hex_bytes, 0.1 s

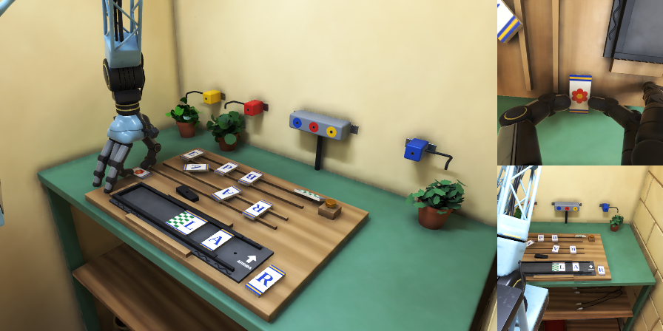R -316 482 924, 0 100 -1, -60 -1 -80, 27, tips 0 -27 159, 30 112 167, 0 23 160, -30 107 170. Camera 1330, 0 45 89, 100 -1 0

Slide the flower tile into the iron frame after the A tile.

8008017E5800800800EBC8008008008007EF80A800800800800800800
